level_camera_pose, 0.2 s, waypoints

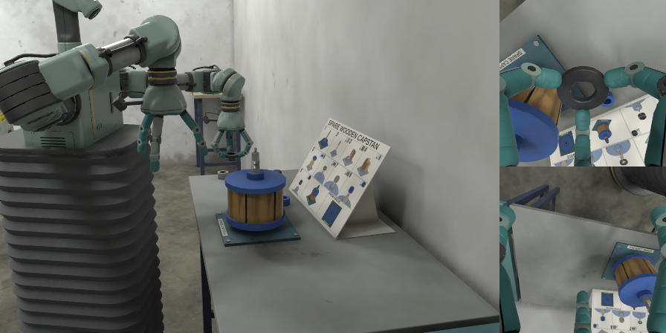R -179 272 952, 0 100 0, 12 0 99, 142, tips 0 -82 147, 71 41 147, -71 41 147. L -63 422 1453, -1 100 0, -17 0 98, 48, tips 0 32 134, 28 -16 133, -28 -16 134. Base. Camera 599, 0 30 95, 100 0 0
R455568488500600500512500599142t500500500i500500500m500500500 L484606613499600500483500598048t500500500i500500500m500500500 B500500500

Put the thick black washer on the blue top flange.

L491596598500600500483500598034t500496499i493504498m507503498
